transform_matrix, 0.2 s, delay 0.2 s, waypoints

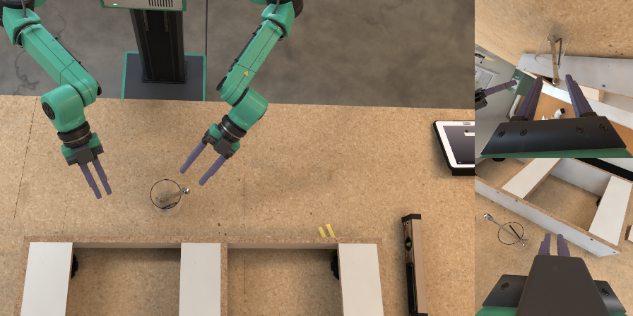R 706 -55 205, 65 30 -69, 42 -91 0, 13. L 650 158 165, 59 -58 -56, 40 81 -43, 48. Camera 968 169 1281, -31 9 -95, 1 100 9
right matrix: 0.629 0.419 0.655 0.706 0.293 -0.908 0.299 -0.055 0.720 0.004 -0.694 0.205; gripper: 0.013
left matrix: -0.701 0.396 0.593 0.650 -0.033 0.813 -0.581 0.158 -0.712 -0.427 -0.557 0.165; gripper: 0.048

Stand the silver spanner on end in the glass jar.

right matrix: 0.634 0.417 0.651 0.706 0.285 -0.909 0.304 -0.055 0.718 -0.007 -0.696 0.205
left matrix: -0.703 0.402 0.587 0.616 -0.026 0.810 -0.586 0.194 -0.711 -0.427 -0.559 0.200
